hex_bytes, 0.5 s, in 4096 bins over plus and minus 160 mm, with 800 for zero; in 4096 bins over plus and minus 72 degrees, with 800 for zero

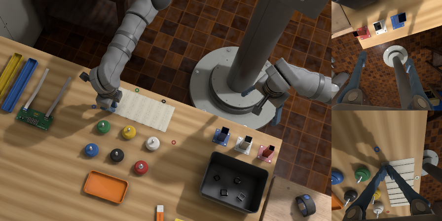R -136 1470 559, 1 100 1, 36 -1 93, 1. L 374 1342 517, 0 100 0, -68 0 73, 124. Camera 1492, 4 94 35, 100 -4 0

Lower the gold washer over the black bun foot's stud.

8068027878227E3837D07800800800800800800000
